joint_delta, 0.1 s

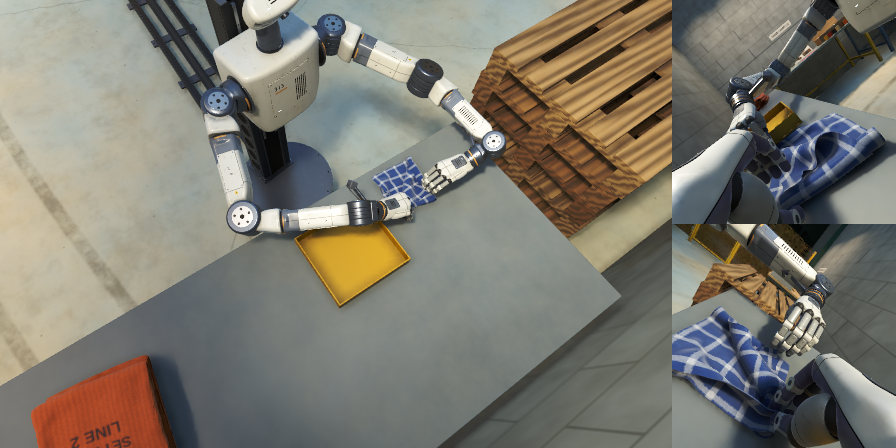R joints 72 29 -72 83 99 -44 -31, 616 25 828, 11 33 -94, 28 89 34, 0, tips 15 40 124, 23 52 126, 4 44 124, -12 47 122, -28 49 109. L joints 78 28 -69 40 133 -98 -93, 621 168 839, -13 -40 -91, 29 86 -42, 40, tips 15 -19 124, 21 -75 125, 4 -75 126, -13 -75 121, -27 -77 109. Torso joints 531. Base. Camera 878 -531 2006, -28 29 -91, 68 73 2

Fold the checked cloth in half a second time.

Rt502517493i497488495m500499499r500501500l500500500 L500497500498499501501501t499500500i500500500m500500499r500500500l500501499
